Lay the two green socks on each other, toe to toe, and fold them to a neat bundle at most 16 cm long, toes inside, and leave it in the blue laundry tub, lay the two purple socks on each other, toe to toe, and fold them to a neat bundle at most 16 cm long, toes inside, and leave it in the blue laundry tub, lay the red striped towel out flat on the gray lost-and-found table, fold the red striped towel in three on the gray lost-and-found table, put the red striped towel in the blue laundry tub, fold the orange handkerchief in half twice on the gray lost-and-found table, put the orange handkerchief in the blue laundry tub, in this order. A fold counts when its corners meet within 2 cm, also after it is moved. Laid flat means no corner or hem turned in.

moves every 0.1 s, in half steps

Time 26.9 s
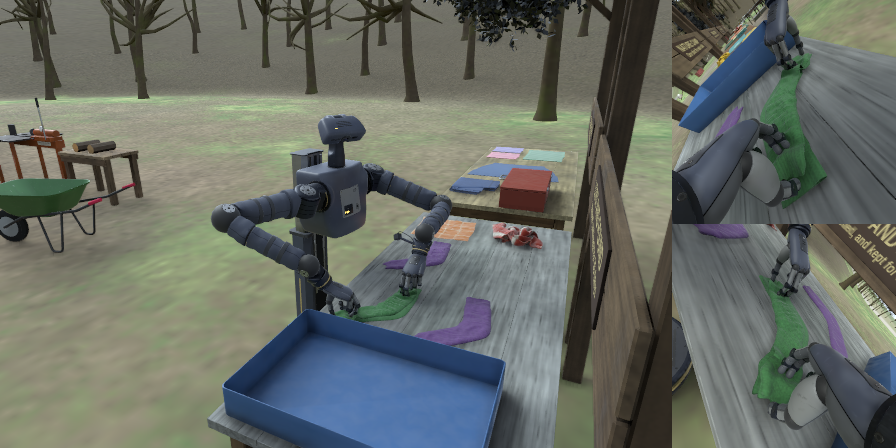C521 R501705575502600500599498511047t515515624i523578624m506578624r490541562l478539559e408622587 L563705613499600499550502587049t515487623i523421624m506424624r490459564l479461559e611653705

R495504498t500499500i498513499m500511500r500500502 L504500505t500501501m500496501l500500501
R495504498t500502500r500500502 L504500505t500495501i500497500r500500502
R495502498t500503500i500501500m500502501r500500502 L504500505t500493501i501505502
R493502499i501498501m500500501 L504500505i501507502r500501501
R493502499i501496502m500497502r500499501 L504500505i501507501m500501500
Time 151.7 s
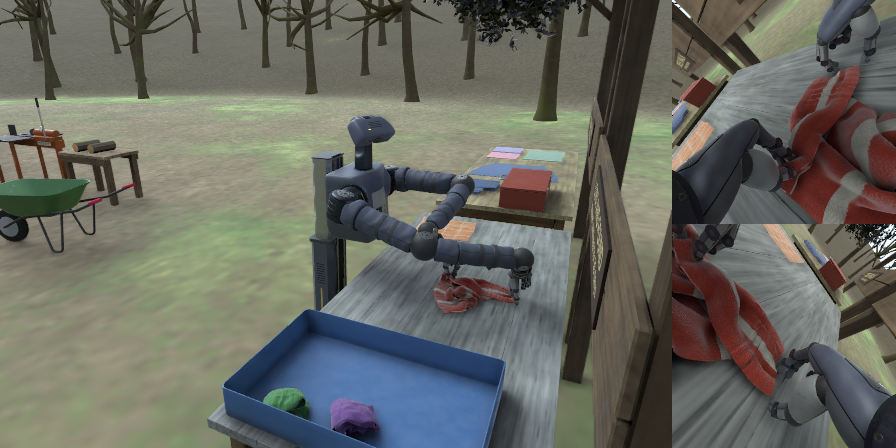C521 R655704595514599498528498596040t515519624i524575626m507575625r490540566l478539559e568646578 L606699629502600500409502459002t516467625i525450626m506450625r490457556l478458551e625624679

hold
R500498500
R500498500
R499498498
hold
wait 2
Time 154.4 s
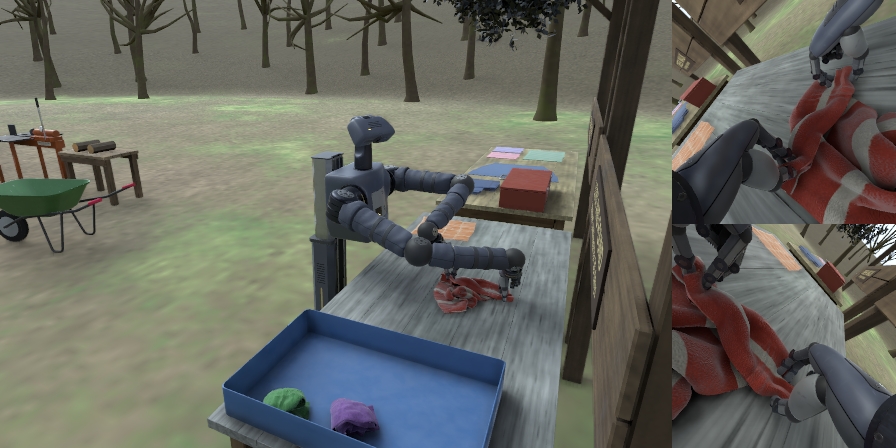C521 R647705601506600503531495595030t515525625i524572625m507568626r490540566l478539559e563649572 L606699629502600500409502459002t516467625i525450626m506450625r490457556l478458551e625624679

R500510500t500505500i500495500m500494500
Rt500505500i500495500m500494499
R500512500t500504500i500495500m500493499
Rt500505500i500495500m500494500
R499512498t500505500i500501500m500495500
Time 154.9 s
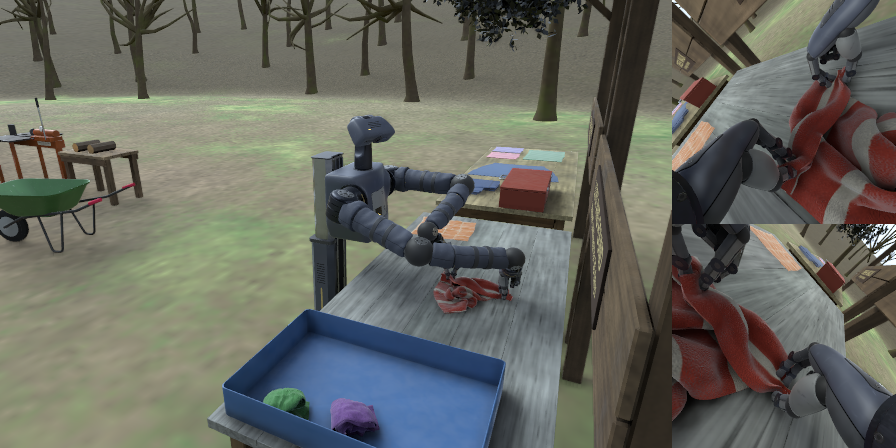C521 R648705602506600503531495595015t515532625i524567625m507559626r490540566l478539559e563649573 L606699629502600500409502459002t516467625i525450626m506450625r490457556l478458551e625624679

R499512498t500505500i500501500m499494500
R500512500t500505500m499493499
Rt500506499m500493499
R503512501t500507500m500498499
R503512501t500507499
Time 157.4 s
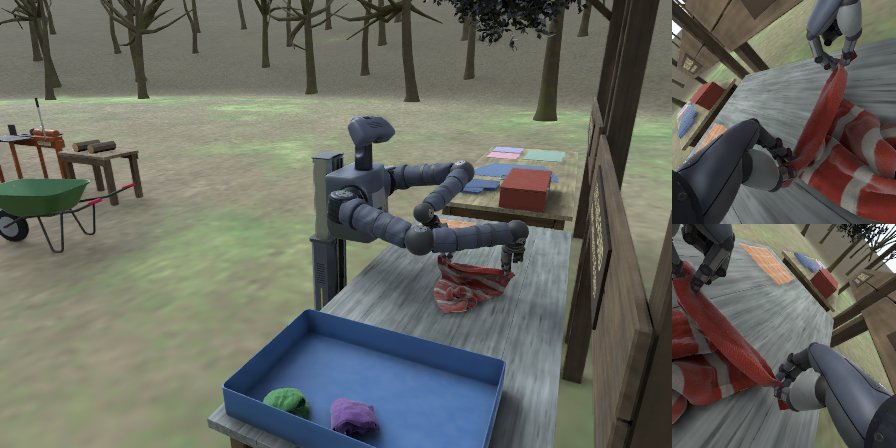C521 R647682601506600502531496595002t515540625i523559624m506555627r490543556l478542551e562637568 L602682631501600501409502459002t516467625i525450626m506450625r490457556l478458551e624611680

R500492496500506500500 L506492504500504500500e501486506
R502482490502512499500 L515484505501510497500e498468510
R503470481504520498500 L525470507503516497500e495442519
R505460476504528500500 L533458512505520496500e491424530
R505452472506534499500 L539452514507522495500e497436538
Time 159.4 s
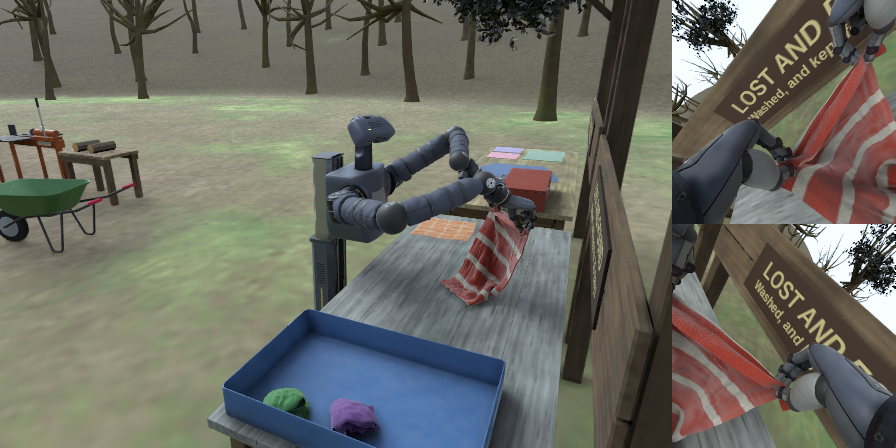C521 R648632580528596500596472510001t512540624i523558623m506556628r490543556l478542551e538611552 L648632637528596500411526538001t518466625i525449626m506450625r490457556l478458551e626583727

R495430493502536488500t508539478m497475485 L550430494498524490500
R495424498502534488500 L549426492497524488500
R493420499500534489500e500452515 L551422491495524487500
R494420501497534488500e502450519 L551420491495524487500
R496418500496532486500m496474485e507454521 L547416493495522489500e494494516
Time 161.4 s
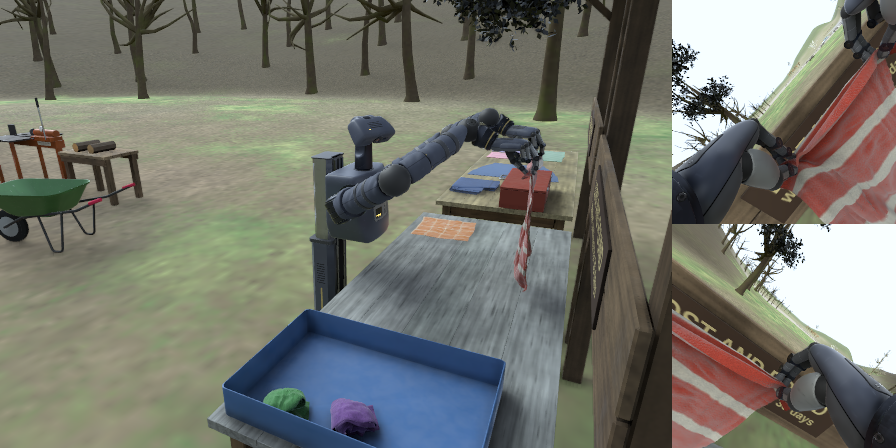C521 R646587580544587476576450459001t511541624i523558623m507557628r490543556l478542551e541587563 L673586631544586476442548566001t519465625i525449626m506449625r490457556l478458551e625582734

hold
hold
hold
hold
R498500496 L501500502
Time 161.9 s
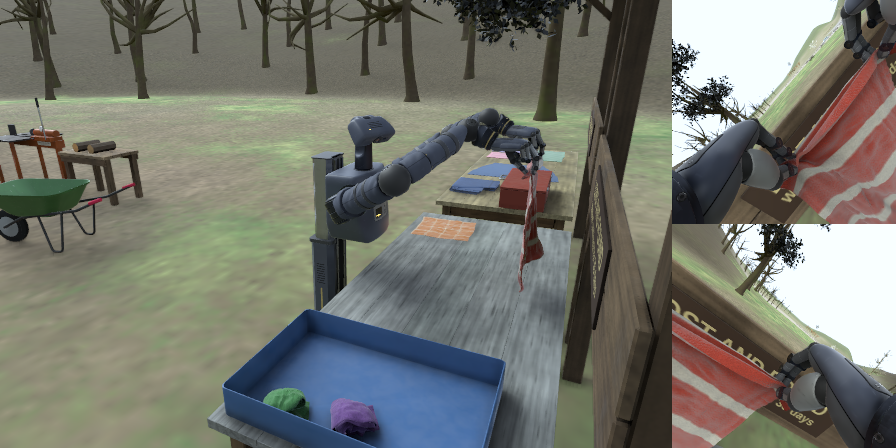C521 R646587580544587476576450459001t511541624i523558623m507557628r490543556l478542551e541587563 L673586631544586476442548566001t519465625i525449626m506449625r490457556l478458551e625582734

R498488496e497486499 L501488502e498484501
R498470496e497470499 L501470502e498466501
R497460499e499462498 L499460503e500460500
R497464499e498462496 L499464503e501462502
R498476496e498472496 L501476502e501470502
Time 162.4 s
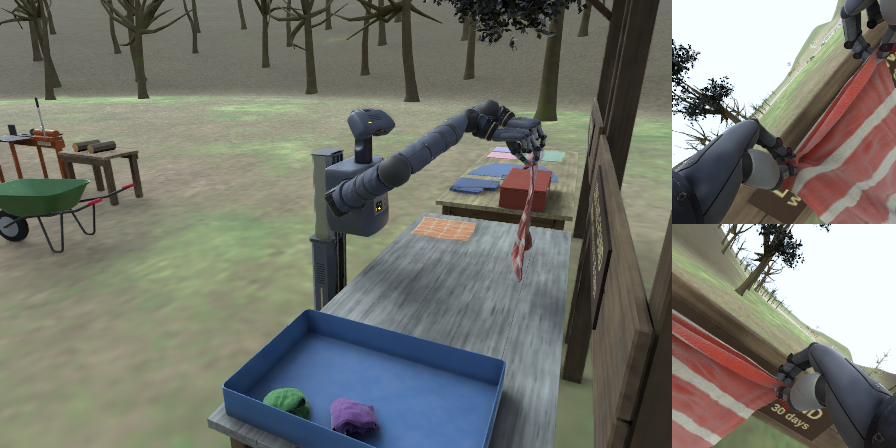C521 R646578580544587476576450459001t511541624i523558623m507557628r490543556l478542551e541579563 L673578631544586476442548566001t519465625i525449626m506449625r490457556l478458551e624574734

R500492496 L503492501
hold
hold
hold
hold
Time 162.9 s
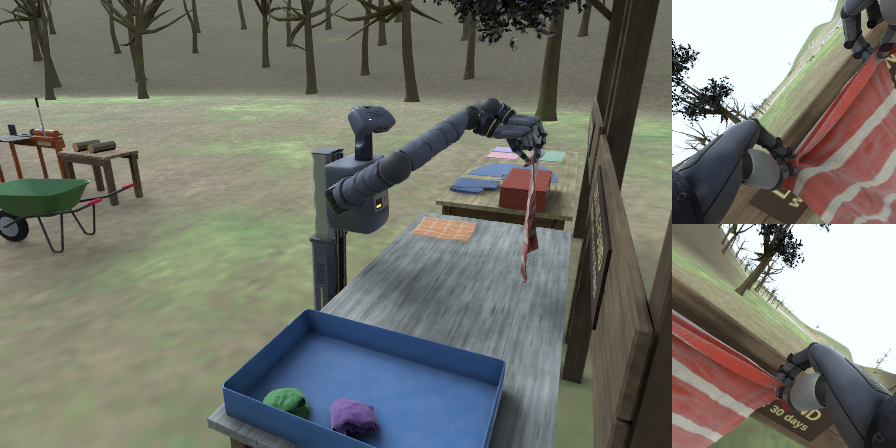C521 R646577580544587476576450459001t511541624i523558623m507557628r490543556l478542551e541578563 L673577631544586476442548566001t519465625i525449626m506449625r490457556l478458551e624572734

hold
hold
B494500500
B481500500
B465500498
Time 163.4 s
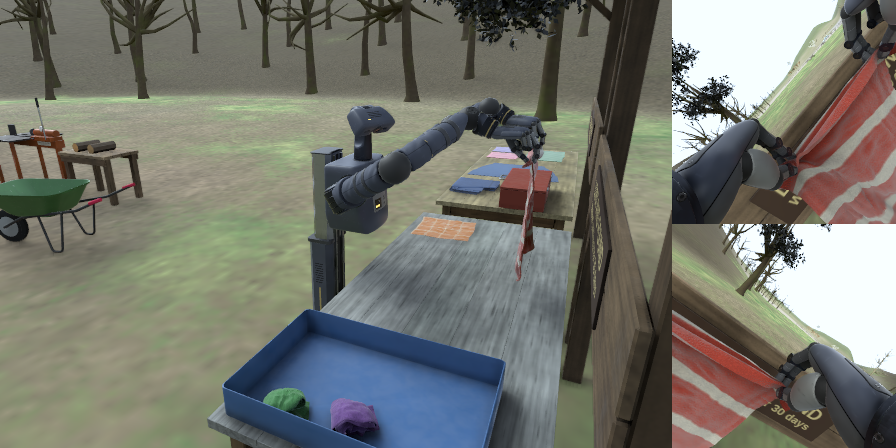C521 R645578581544587477577451459001t511540624i523558623m507557628r490543556l478542551e538578565 L672578633544587477442547566001t519465625i525449626m506449625r490457556l478458551e621572737

B453500496
B446501496
B444501496
B448501498
B456501500
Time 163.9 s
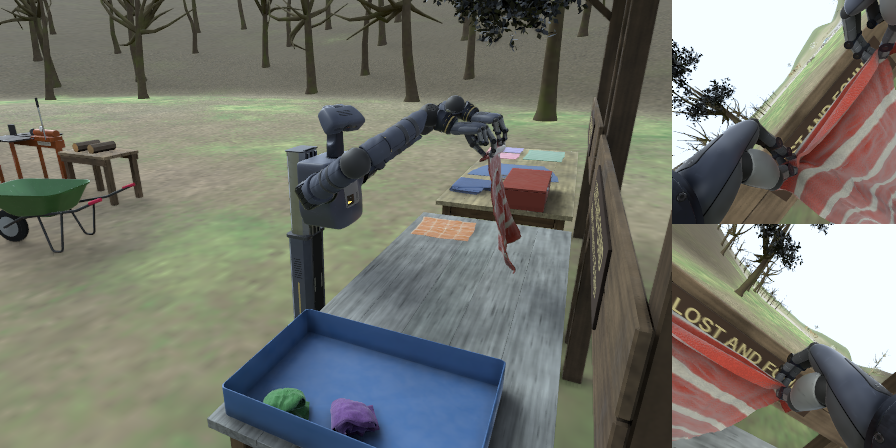C521 R618576594545586476576449459001t511541624i523558623m507557628r490543556l478542551e512578578 L645575645545586476443548566001t519465625i525449626m506449625r490457556l478458551e596572749

B469500500
B484500501
hold
hold
hold
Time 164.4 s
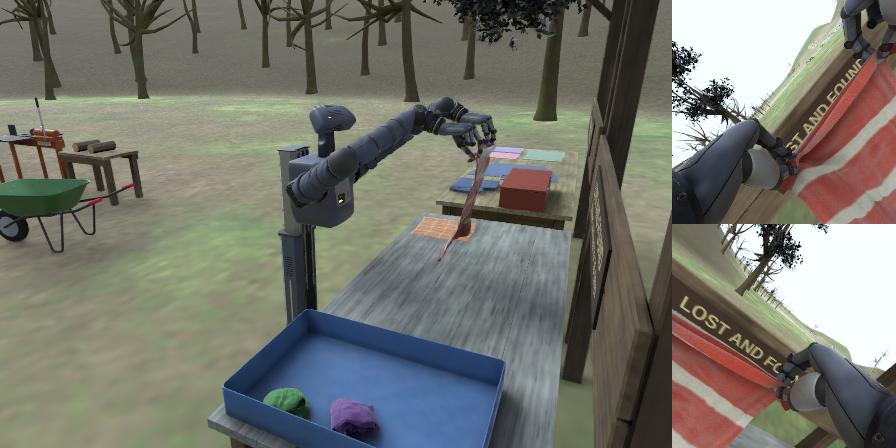C521 R609577598544587476576450459001t511541624i523558623m507557628r490543556l478542551e504578582 L637577649544586476443548567001t519465625i525449626m506449625r490457556l478458551e589572753

hold
hold
hold
hold
hold
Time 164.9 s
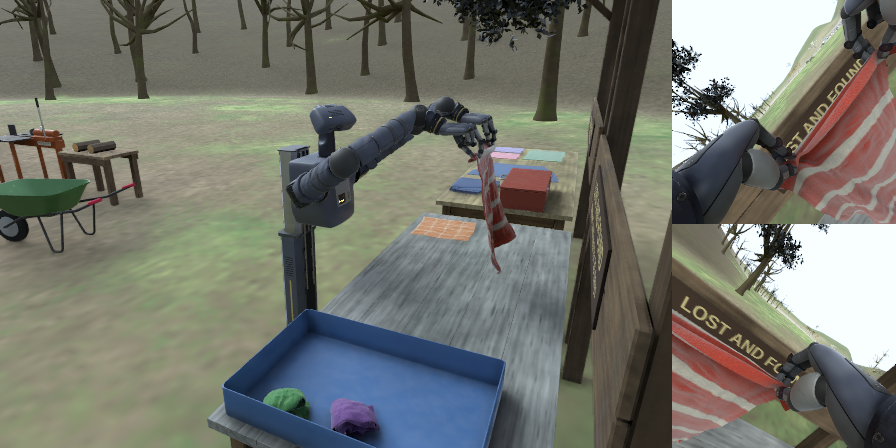C521 R610577599544587476576450459001t511541624i523558623m507557628r490543556l478542551e505578582 L637577650544586476442548566001t519465625i525449626m506449625r490457556l478458551e589572753

hold
R500500500500500500500 L500500500500500500500
hold
hold
R509502492499500498500 L511510495497498499500
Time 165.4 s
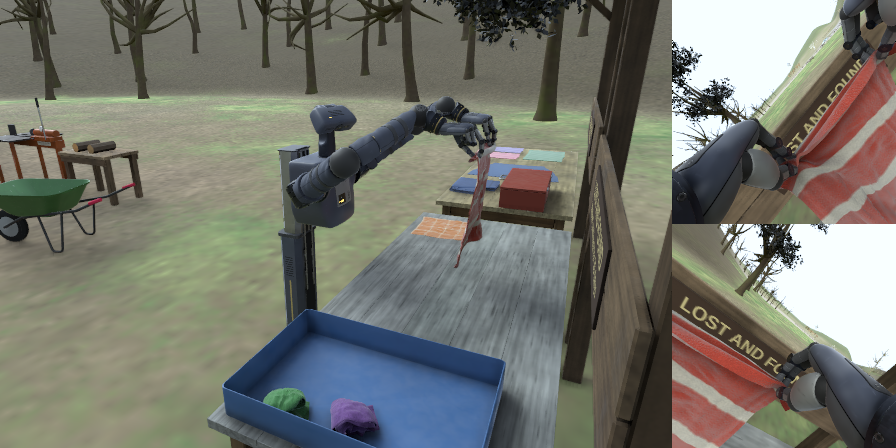C521 R610577599544586476576450459001t511540624i523558623m507557628r490543556l478542551e505578582 L637576650545586476443548566001t519465625i525449626m506449625r490457556l478458551e589572753

R524504485498500496500 L523520488497496497500
R543510478496498495500 L543536478494494496500
R558510469494498492500 L560548468491492495500
R569512464493500490500 L569554462489490494500
R572512461495500489500e535516516 L570556461488488492500e518530462
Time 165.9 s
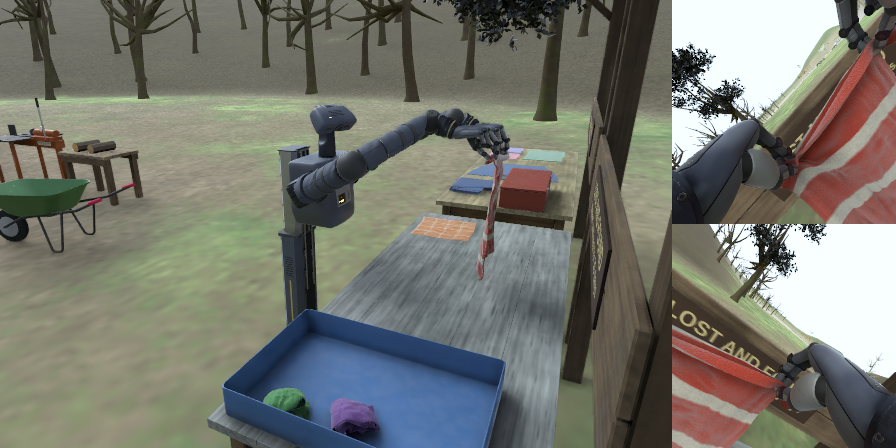C521 R621577594549583473573444461001t511541624i523558623m508557628r490543556l478542551e511581584 L648584644549583473442554561001t519465625i525449626m506449625r490457556l478458551e593578747

R570512461495500487500e536516517 L569552464488488492500e517530458
R566510461492500486500e536520519 L568544465487490490500e515534454
R564512462492500486500 L568536467487490490500e513536453
R563512460493500488500i498487495 L567526467487492490500e511534450
R563512460493500488500 L567520467487492490500e507534445
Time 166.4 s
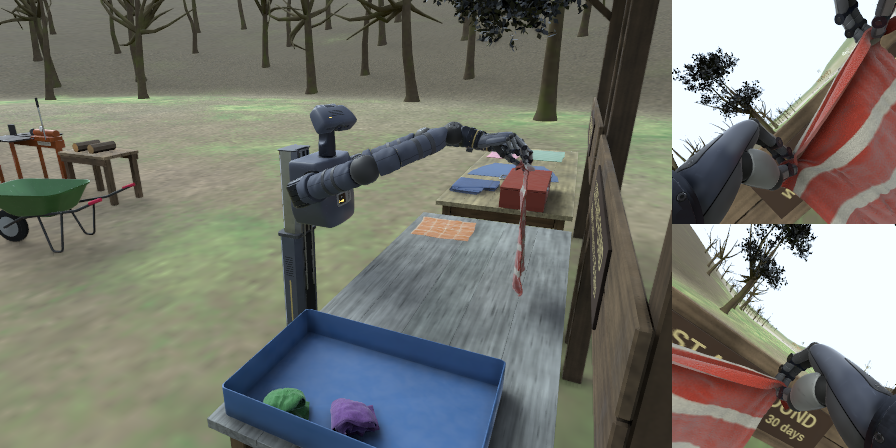C521 R642580583559574468566433465002t511541624i523558624m508557628r490543556l478542551e522586590 L668595632559574468443566548001t519464625i525448626m506449625r490457556l478458551e596586735

R560512462494500485500t509539478 L565518470487492490500e504536442
R556510463494500485500m496473484 L562516472487492490500e500536439
R552510465493500488500 L558514473488492492500
R540508472494500492500 L543512479489492494500
R526506480497500493500 L529510487
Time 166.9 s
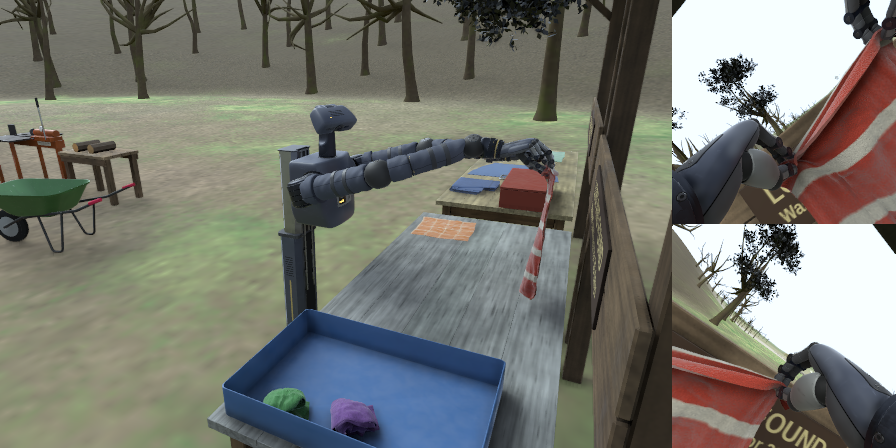C521 R657583575566566465558425469001t512541624i524557624m508557628r490543556l478542551e533592601 L683597624566566464446575538001t518464625i525448626m507449626r490457556l478458551e596595719

R511504489 L516506497497496497500
L505502502
hold
hold
hold
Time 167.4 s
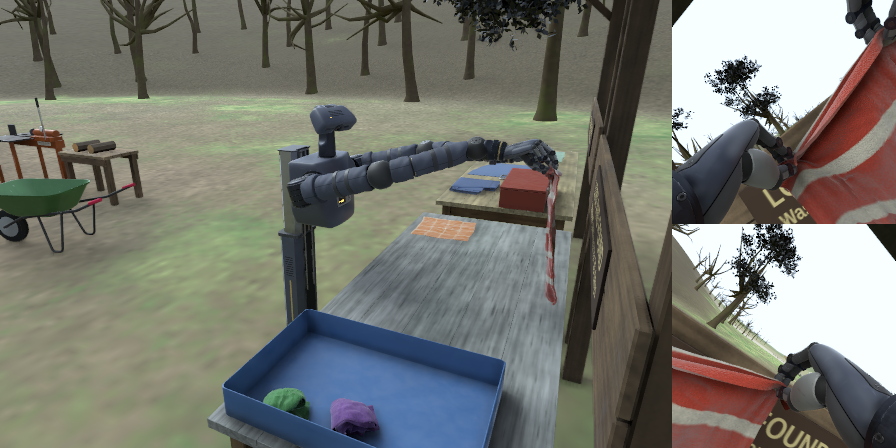C521 R659583574568564464557423470001t512541624i524557624m508557628r490543556l478542551e535593603 L685597623568564464447577536001t518464625i525448626m507449626r490457556l478458551e595596716

hold
hold
hold
hold
hold
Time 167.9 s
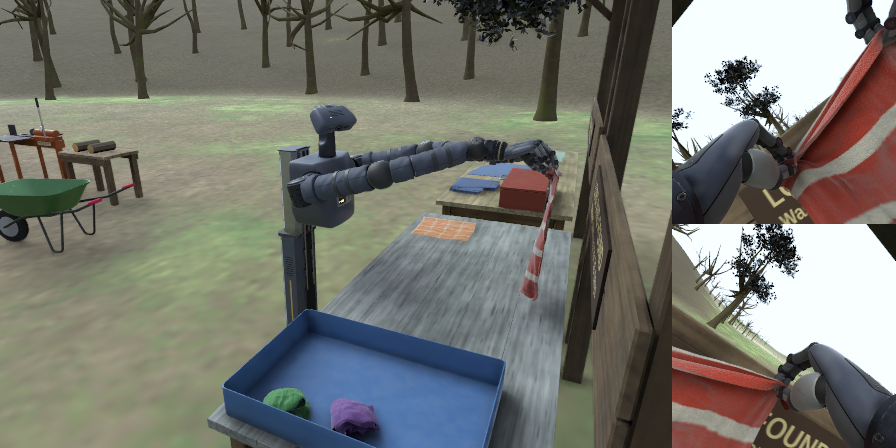C521 R659583574568564464557423470001t512541624i524557624m508557628r490543556l478542551e535593603 L685597623568564464447577536001t518464625i525448626m507449626r490457556l478458551e595596716

hold
hold
R496502495 L499506503
R487508499501500502500 L491512508502500504500
R473520507502500504500 L478522516502500506500
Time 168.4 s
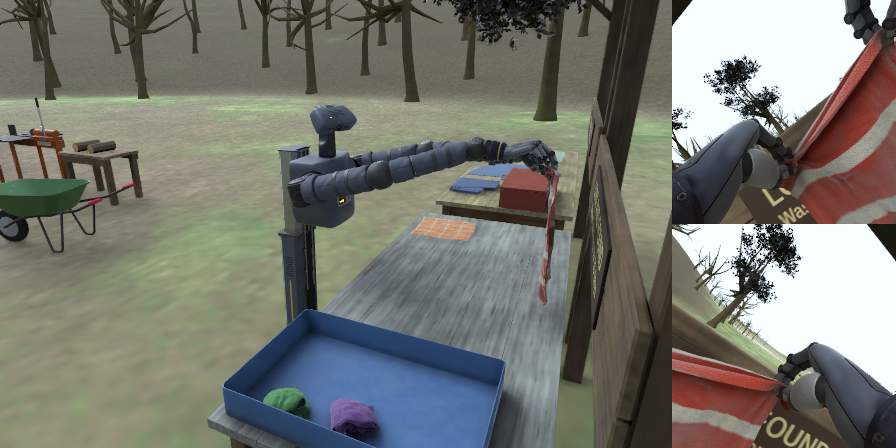C521 R658584574567565464557424469001t512541624i524557624m508557628r490543556l478542551e534593602 L684599624567565464447576537001t518464625i525448626m507449626r490457556l478458551e596596718

R453534518503500507500 L461536525503498507500
R436546527505500513500 L445548534505498511500e516498569
R425552532509500516500 L434552539509502516500e513492571
R420554536510500518500e442498444 L433554542513504516500e507492567
R420556536510500518500e447500453 L435560541516504517500e505494557
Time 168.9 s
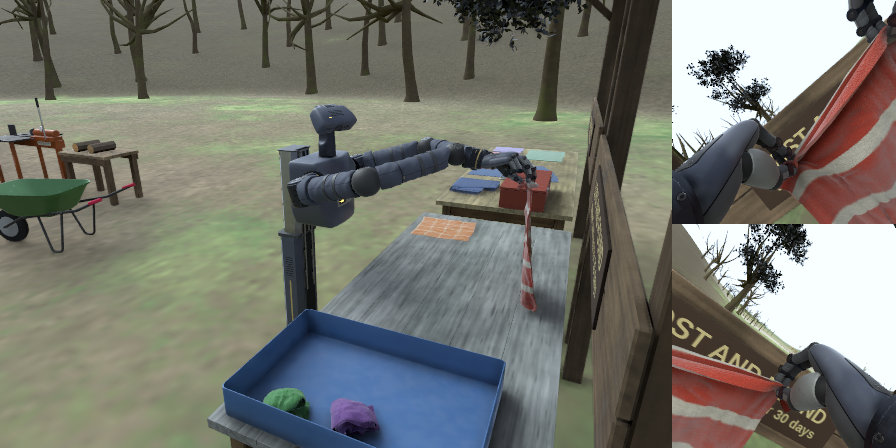C521 R641596583560573468564432465001t512541624i524557624m508557628r490543556l478542551e520594585 L669610632560573467441568543001t518464625i525449626m506449626r490457556l478458551e599595735

R423560535510500519500e453504461 L438564537514504518500e502496551
R429568532511500521500e460508467 L443568535514506518500
R433574531510500519500e466514471 L447574533516506517500
R436578529510500519500e470514476 L449578533514506518500
R437580527509500520500 L451580532514506518500
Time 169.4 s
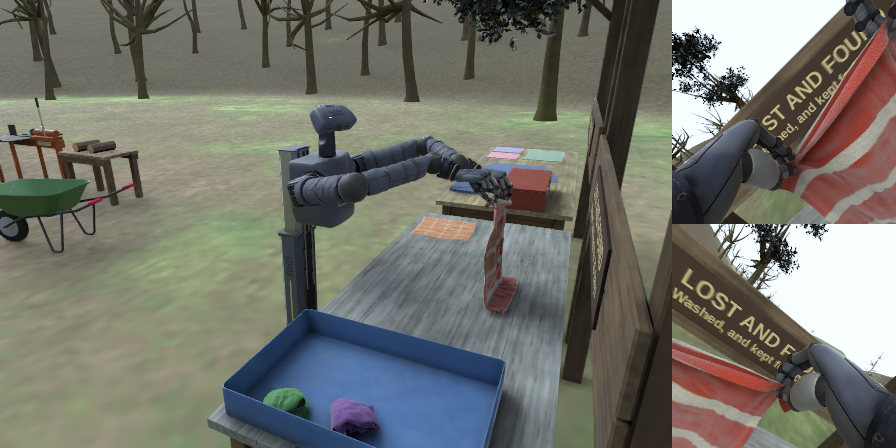C521 R622614593548584475574446460001t512540624i524557624m508557628r490543556l478542551e510596577 L652628641547584474435553555001t519465625i525449626m506449625r490457556l478458551e600596747

R437580527509500520500t508540478 L452580531514506518500
R436580529510500519500 L451580532514506518500
R436580529510500519500 L451580532514506518500
R436580529510500519500e480518484 L451580532516506517500e500512520
R436580529510500519500e482516488 L451580532515506515500e501510517
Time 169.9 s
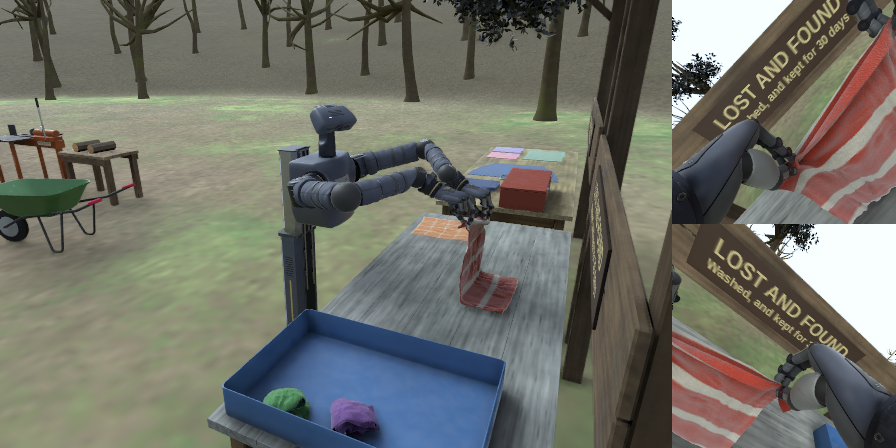C521 R606636602533593482582462456001t512541624i524557624m508557628r490543556l478542551e505602572 L638648648532593482433536565000t519465625i525449626m506450625r490457556l478458551e600601754

R438582528510500519500e484522487 L451580532513506516500e501516517
R438582528508500518500e486526488 L452580531513508516500e501520517
R438584528507500517500e487530490 L454580530513510514500e502522514
R440586528508500514500e487532490 L454578530510510513500e502526519
R440586528508500514500 L454578530509510511500e501528517
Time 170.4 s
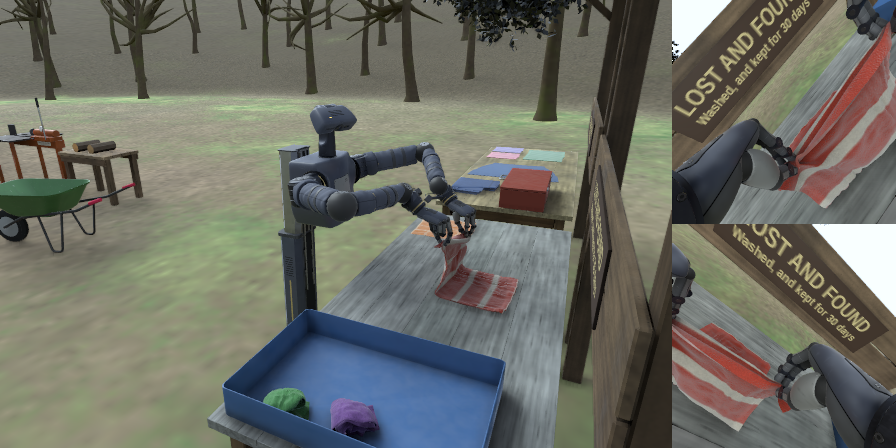C521 R591656610521597489585476454001t512540625i524557624m508556628r490543556l478542551e502609569 L625667655520597488436522573000t519465625i525450626m506450625r490457556l478458551e601606758

R440586528506498515500 L453576529509512511500e500524511
R440586528505498513500 L453576529509512511500
R441586530505500513500 L454576530509510511500
R439586530506500515500 L454576530509510511500
R441584530507500512500e496540500 L455572528508512509500
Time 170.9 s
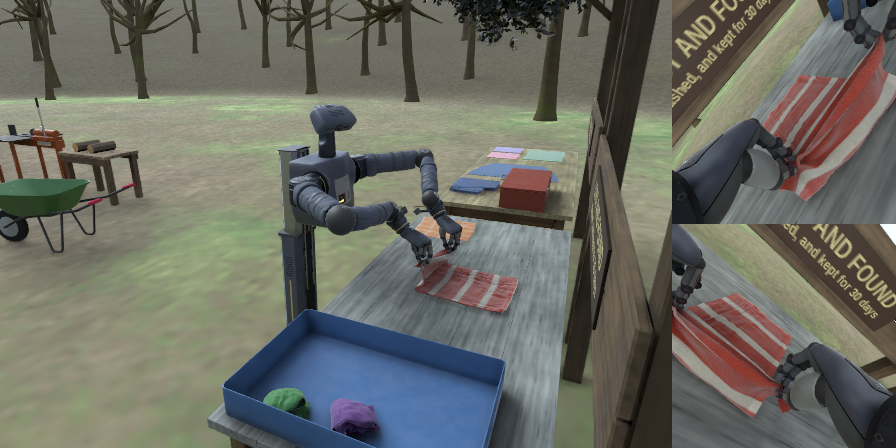C521 R574681619510599495588489453001t512540625i524557624m508556628r490543556l478542551e501620568 L611688663509599494444510582000t519465625i525450626m506451625r490457556l478458551e601614762

R442584527507500512500e496538502 L455570528508512509500
R446576525505498511500 L459558526508510509500
R451566523504498509500 L463544525508508508500
R457556521503500507500 L468532522504508505500
R462548518503500507500 L473522518504506505500
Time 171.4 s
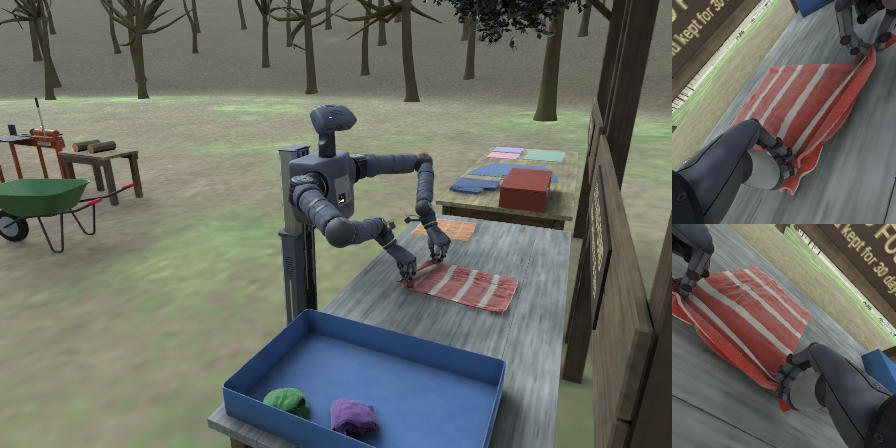C521 R561699626503600499588497453001t512540625i524557624m508556628r490543556l478542551e500631569 L600701669502600498453502588000t519465625i525450626m506451624r490457556l478458551e600620764

R471536513 L480516515504504505500m498516490
R479524507 L485512511
R486514504
R492508501 L498506505503500501500
hold
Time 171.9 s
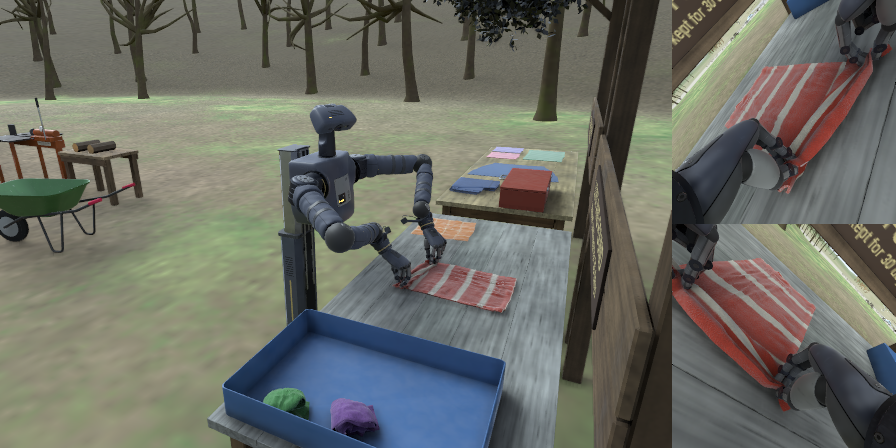C521 R557704628502600500588498453001t512540625i524557624m508556628r490543556l478542551e500634570 L596703671501600500455501589000t520465625i525450626m506452624r490457556l478458551e600620765

hold
L502506504t501459479i492521489
Lt499468485i495514493m499509494r500501502l500501501
Lt497487495i498499499m500496499r500501504l501502505
Lt495502499i499490500m500487501r500503507
Lt494504499i498487500m499487501r500502508l500501504
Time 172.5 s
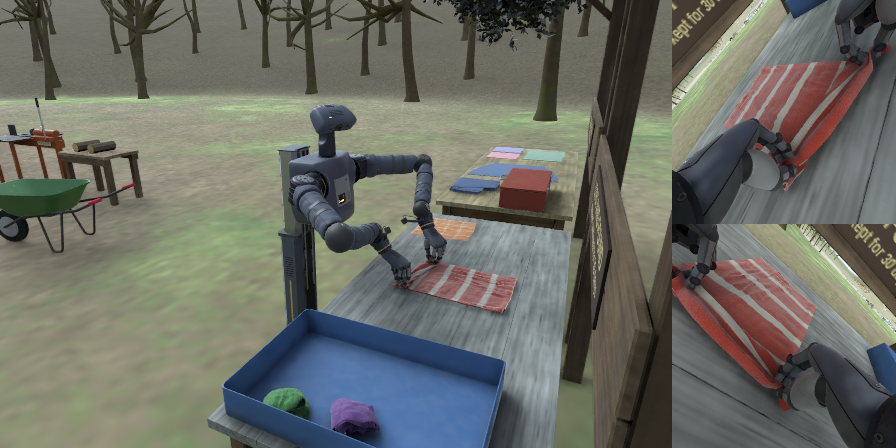C521 R557704628502600500588498453001t512540625i524557624m508556628r490543556l478542551e500634570 L597703671500600500455500589007t518465624i525443626m506442624r490459561l479460555e600620765

Lt495506500i498491499m499490501r500501505
Lt497505500i498493499m499493501r500500502l500500502
Li498496499r500500501
Lt500499500m500498500r500500501l500500502
R498502501501500502500 Lt501494499i500501500m501501499l501501502
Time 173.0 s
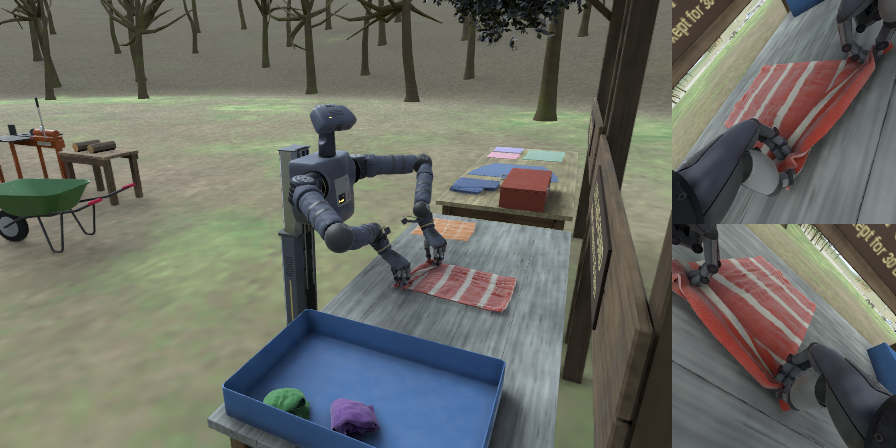C521 R557704628501600500588499453001t512540625i524556624m508556628r490543556l478542551e500634570 L597703671500600500455500589020t514470624i523434624m506434625r490460566l478460558e600620765

Lt502485496i500506499m500507498r500499498l501501500
Lt503477492i499511498m500511496r500500497l500500498
Lt503475490i499513497m499513495l501500497
Lt502484493i499509497m500508496r500500497
Lt502488496i499507498m500507498r500500497l501499498
L501496502t501493498i500505499m500505499l500500498e501492502
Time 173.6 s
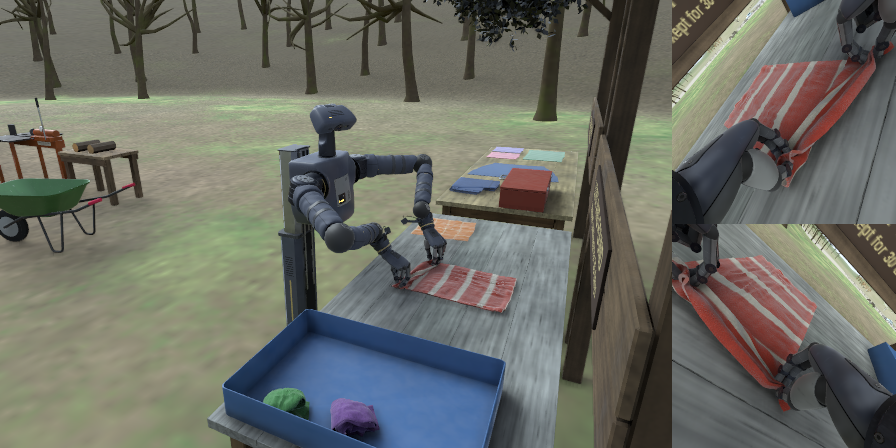C521 R557704628501600500588499453001t512540625i524556624m508556628r490543556l478542551e500634570 L597703671500600500455500589004t516458622i523438624m506439624r490460562l479460556e600620765

Re504492498 L501490502t500497499i500504499m500503499r500500497l500500498e500488500
R499500498 L500488500t500499500i500503500m500503500l500500498e500490500
L500488500t500500501m500502500r500499497l500499498e500492500
Lt500501501i500502500m500501500r499499499e500494500
Lr499498500l500499500
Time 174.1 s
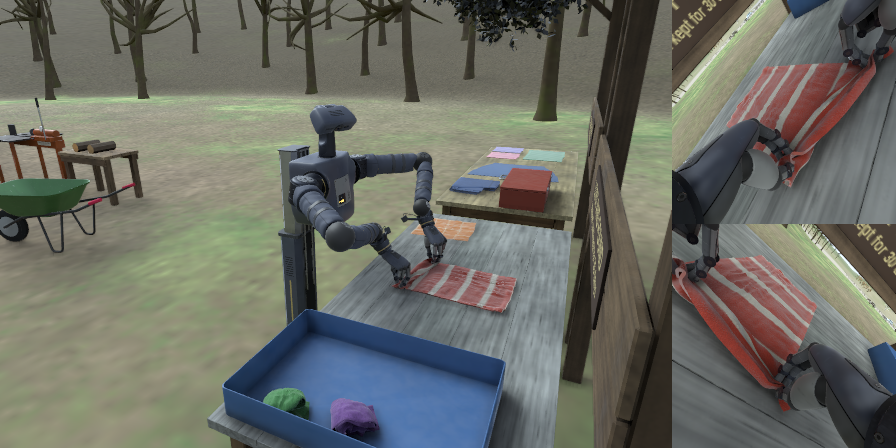C521 R557704628501600500588499453001t512540625i524556624m508556628r490543556l478542551e500633570 L597701671500600500455500589007t516461624i524438625m507440625r490459558l479459553e600618765

Lt499500500r500499502l500500502
Lt499501500r500500503l500501503
Lt500498499i499502499m499502499r500501503
Lt501486495i499508498m499508497
Lt503473488i498514495m499513494r500500499l501500500
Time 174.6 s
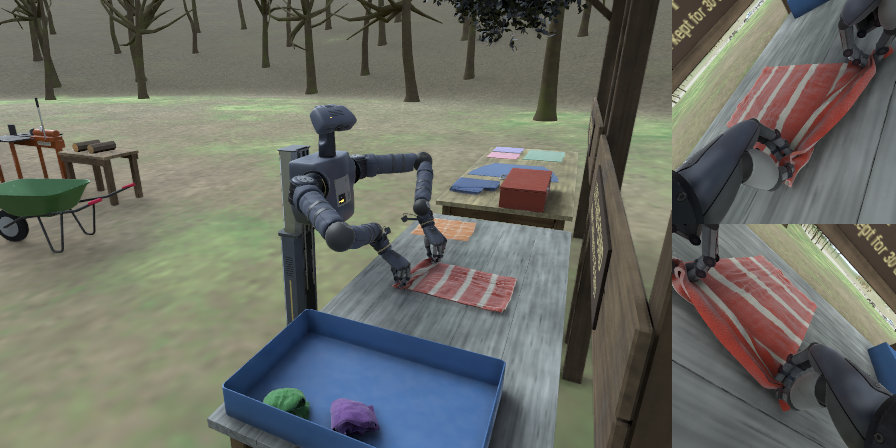C521 R557704628501600500588499453001t512540625i524556624m508556628r490543556l478542551e500633570 L597701671500600500455500589005t516460623i523439625m506441624r490459561l478460555e600618765

Lt504466482i497518493m499517492r500499497l501499498
Lm499516492
Li497518493r500499497l500499498
Lt505467481l500500498
Li497519492m500516491r500499498l500499498
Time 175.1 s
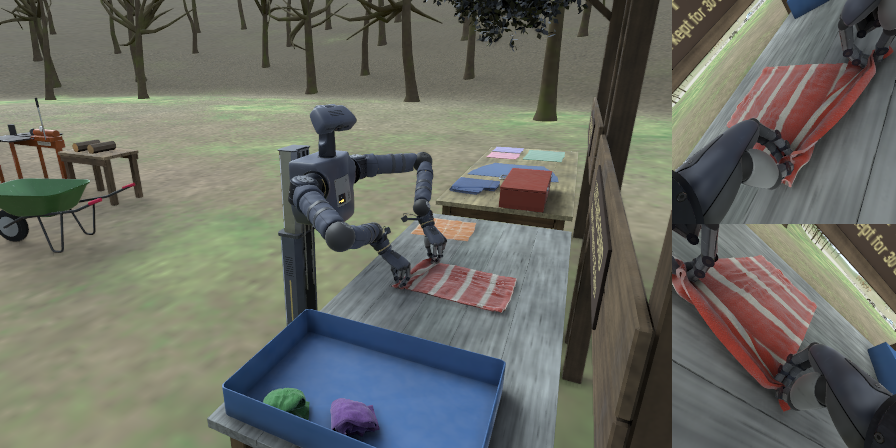C521 R557704628501600500588499453001t512540625i524556624m508556628r490543556l478542551e500633570 L597701671500600500455500589002t516459623i524440625m506442624r490458558l479459552e600618765

Lt505466481m499517491
Lr499499498l500499499
L500502500i496519492m495516492
hold
Lm496517492
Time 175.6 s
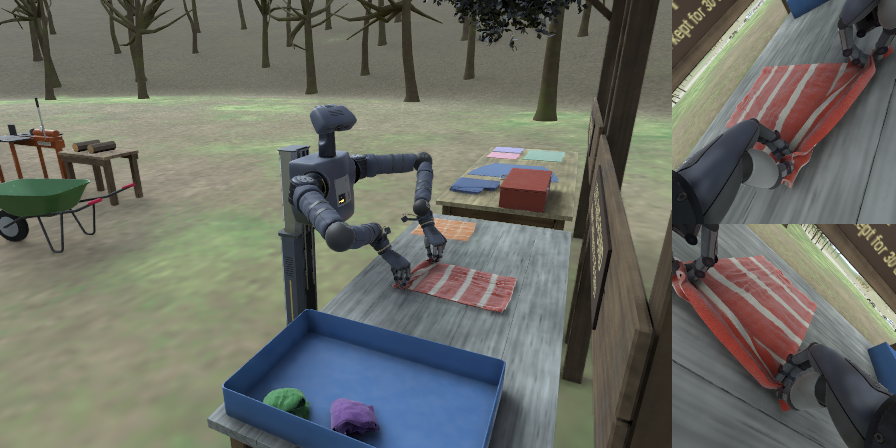C521 R557704628501600500588499453001t512540625i524556624m508556628r490543556l478542551e500633570 L596701671500600500455500589002t516459623i522440625m507443624r489457556l478458551e600618765

Li498520492
L500498500
R498498501 L497492503m498517491
R496494502 L492482508t504465481
R494488502 L486468513t504464480
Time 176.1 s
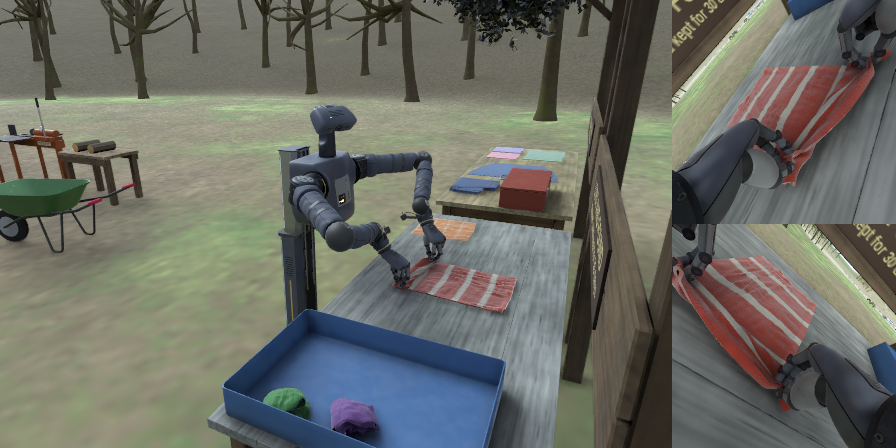C521 R556704628500600500588500453001t512540625i524556624m508556628r490543556l478542551e500633570 L595698672500600500455500589000t518458623i526441626m502447623r489457556l478458551e600617766

R493484503 L479458518
R492484506 L473458523t502467481m503511494
R490488507 L468468527
R488492507 L463484531
R488496507 L458498533e490504528
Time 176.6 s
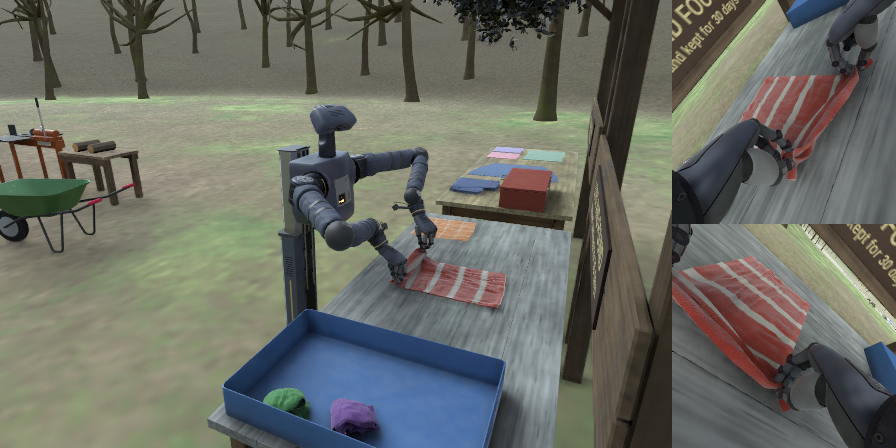C521 R553700630501600500588499453001t512540625i524556624m508556628r490543556l478542551e500632569 L587690679500600500455500589000t519455623i527439626m503451622r489457556l478458551e597614774

R489500509 L455508532i493521491e492508523
R489504509 L458516529e493518520
R488506507 L465524526e495520515
R490508507 L472530521i497523491
R491510504 L475534517500500500500
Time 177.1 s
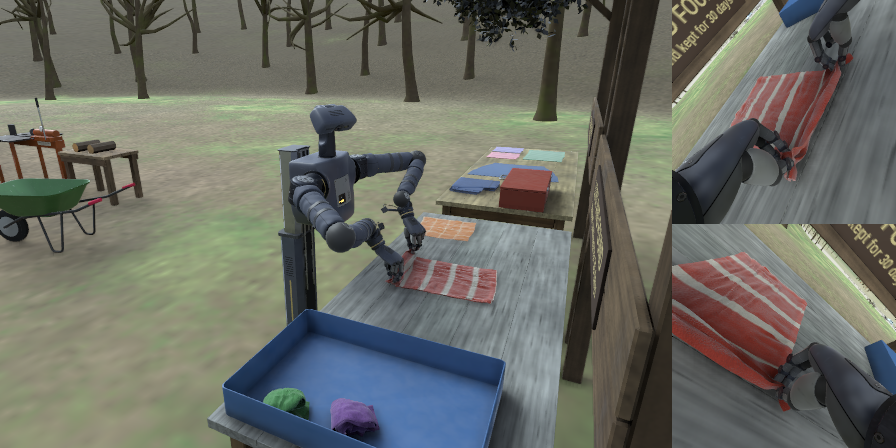C521 R551702632501600500588500453001t512540625i524556624m508556628r490543556l478542551e501634570 L577696686500600500455500589000t519454622i520438626m503450622r489457556l478458551e595619778

R491512504 L477534516i499524490
R491512504 L478532516
R492510506 L480532515
R495508504 L485524511
R496506502 L491516508
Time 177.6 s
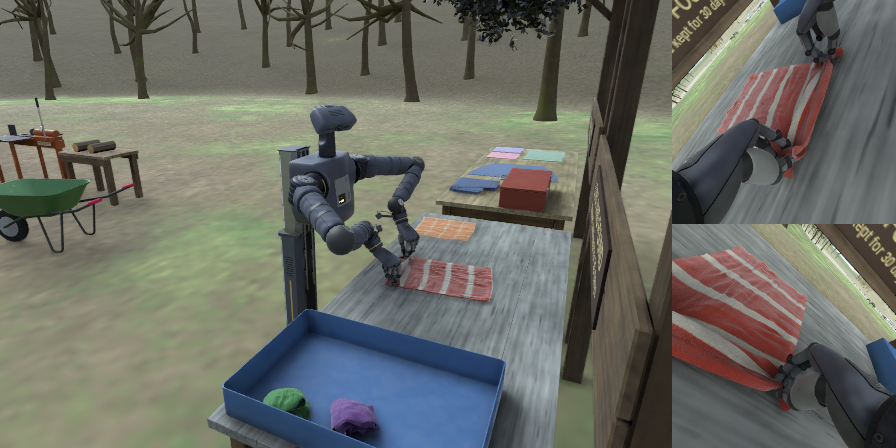C521 R549704633501600500588499453001t512540625i524556623m508556628r490543556l478542551e501637571 L572703689500600500455500589000t522451621i527437627m505458617r489457556l478458551e594626779

L493510505
Lm500501500
hold
hold
R498500501t508536481i497490496m497477487r500500501l500500501
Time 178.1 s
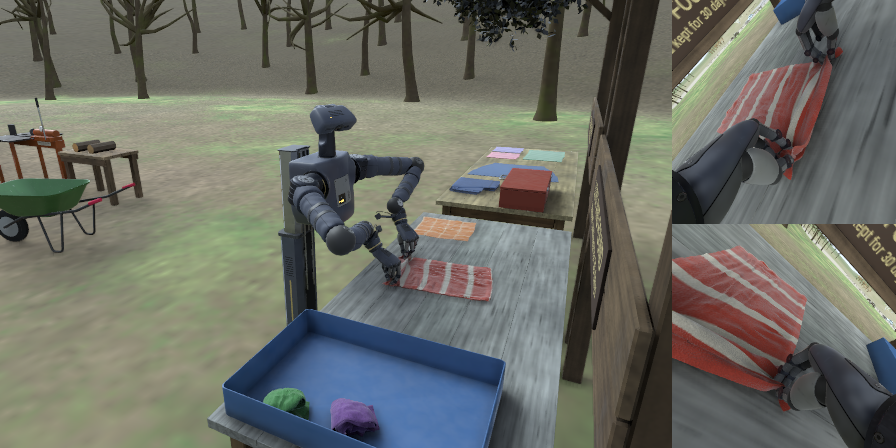C521 R549704633501600500588499453001t512540625i524556624m508556628r490543556l478542551e501637571 L571704690501600499455501589000t521450621i527437627m505458618r489457556l478458551e594626780

R496500502t505517492i499499499m498491493r500499504l501499503
R494502502499500503500t504493499i500509501m499507497r500498508l501498507
R494502502t504484500i501512502m500513498r500499506l500498505
R494500502498500501500t503482500i500512501m500513498l500499503
R494500502i500508501m500509500r500500502l500500502
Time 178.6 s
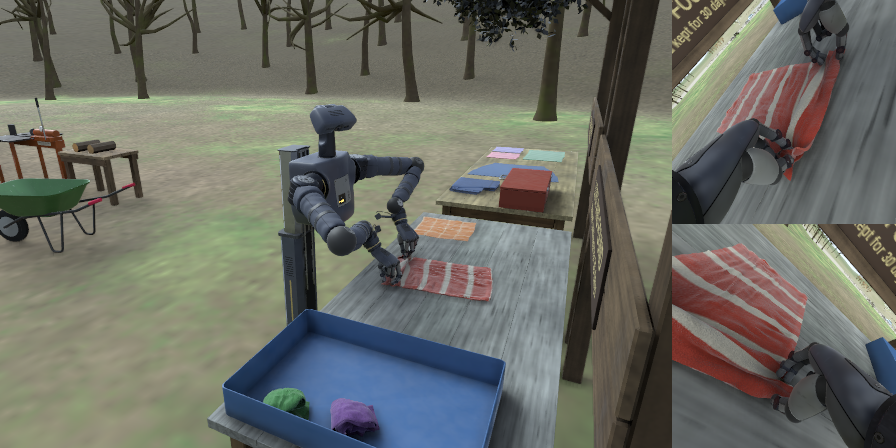C521 R547705634499600499588500453029t515525624i524569625m507569625r490541563l478539557e501638571 L571704690500600499455501589000t521450621i527437627m504458618r489457556l478458551e594626780

R495500504498500501500t500496500i500503500m500502500r500500502
R495500504t500501500i500499500
R495500504498500501500r500500501l501500501
R494500502r500499501
R495500504
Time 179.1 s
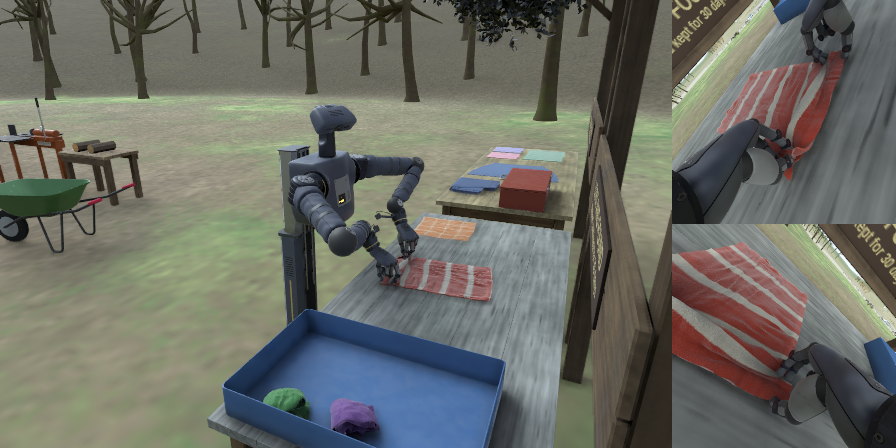C521 R546705635499600497588500453030t515524624i524570625m507570625r490541566l479539559e502638572 L571704690500600499455501589000t521450621i527437627m504458618r489457556l478458551e594626780

R495500504498500501500l500500501
R493500505497502503500e516496506
R488498507496504506500
R483498512494504507500
R479496513493506509500
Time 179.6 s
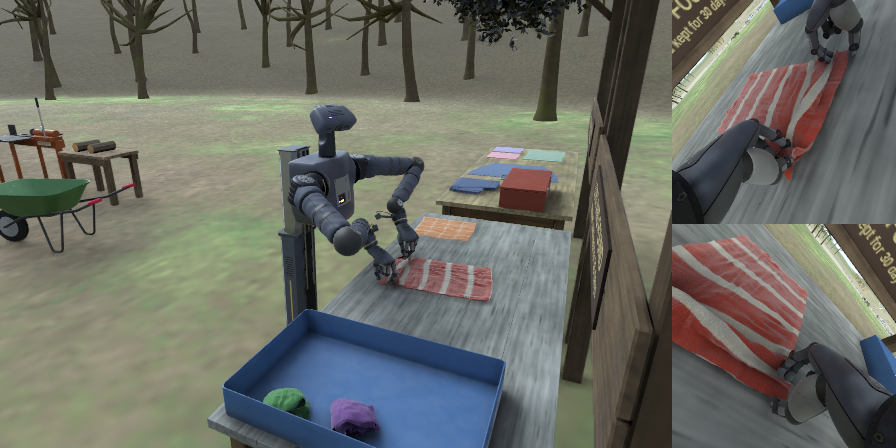C521 R542704637494600494587502450030t515524624i524570625m507570625r490540566l479539560e506639574 L571704690501600499455501589000t521450621i527437627m504458618r489457556l478458551e594626780

R483488512493506509500
R491480508492506508500
R497474503494504507500
R502472499496504506500
R502476499e516480506
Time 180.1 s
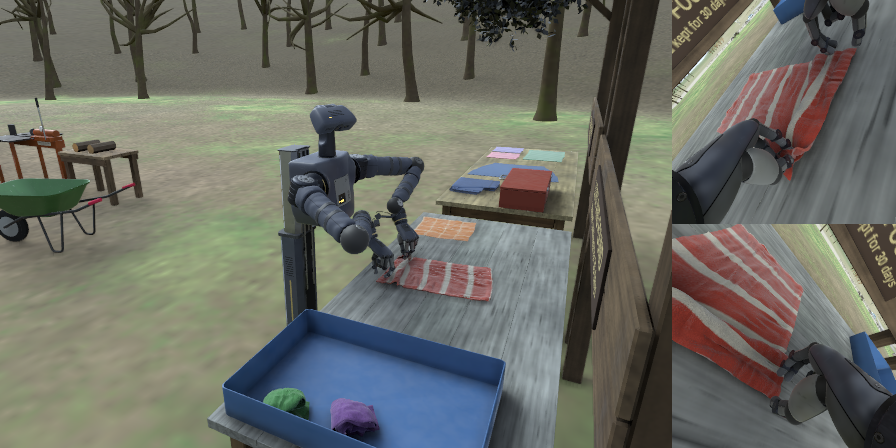C521 R540698638488599489584505446030t515524624i524569625m507570625r490540566l479539560e512639578 L571704690501600499455501589000t521450621i527437627m504458618r489457556l478458551e594626780

R503482501497502503500t500495500i500505500m500505500e519476505
R508486499498500501500e512478502
R514488498501496497500
R523484499504492494500
R532478499506488493500
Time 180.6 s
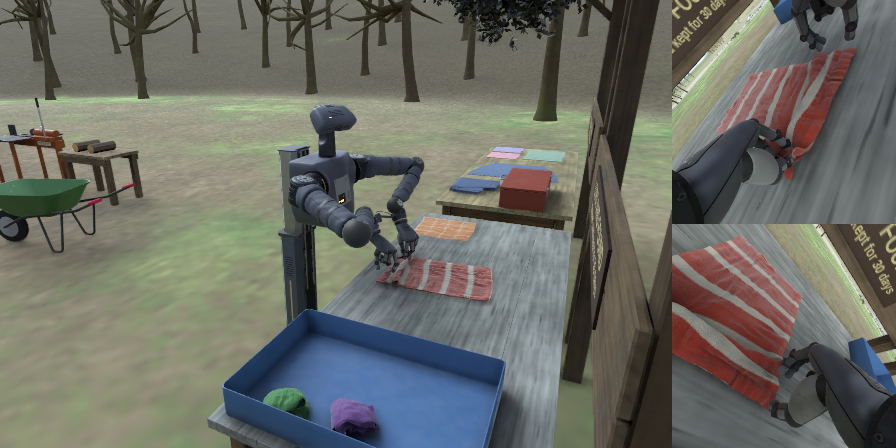C521 R544694638490599490586503449040t515519624i524574625m507574625r490540566l479539560e514634578 L571704690501600500455501589000t521450621i527437627m504458618r489457556l478458551e594626780

R539476499507486491500
R537476500507488491500
R528482499504492494500
R519488498502494495500
R509494501
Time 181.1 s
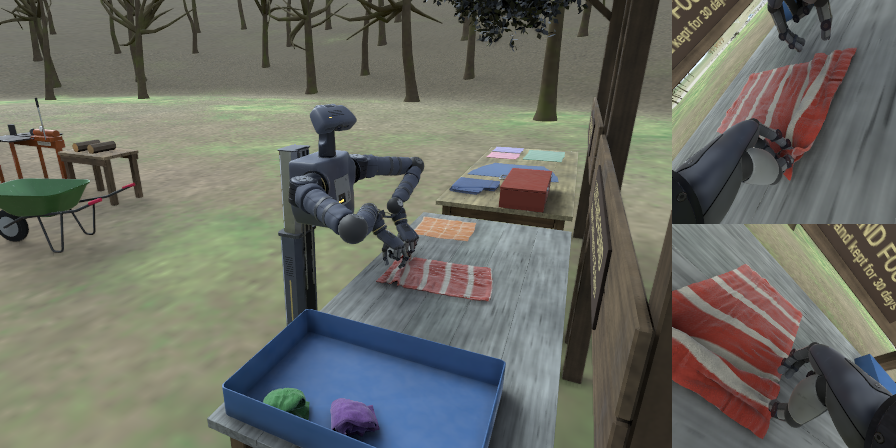C521 R552689638497600493590500457040t515519624i524574625m507575625r490540566l479539560e511629575 L571704690500600499455501589000t521450621i527437627m504458618r489457556l478458551e594626780

hold
hold
hold
R519504505502496499500
R543506510502492499500
R566508517502490499500e530492520
